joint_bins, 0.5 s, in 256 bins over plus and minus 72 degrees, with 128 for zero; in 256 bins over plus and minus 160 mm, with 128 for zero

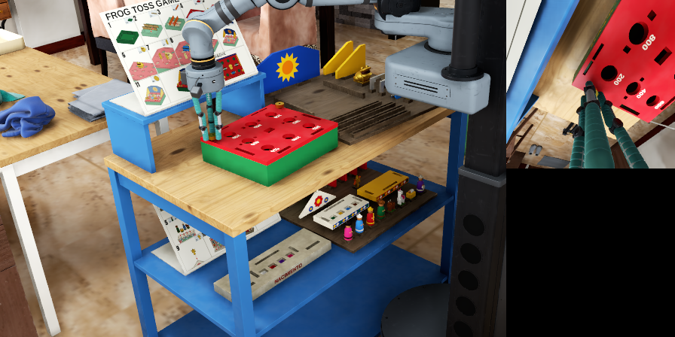R joints -16 -31 73 47 -19 70 40, 552 414 96, 0 0 -100, -21 -98 0, 25. Torso joints 851. Base. Camera -752 1366 816, 68 -57 -46, -67 -74 -8

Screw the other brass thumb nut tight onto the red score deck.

127 129 127 130 129 127 227 0 128 128 128 128
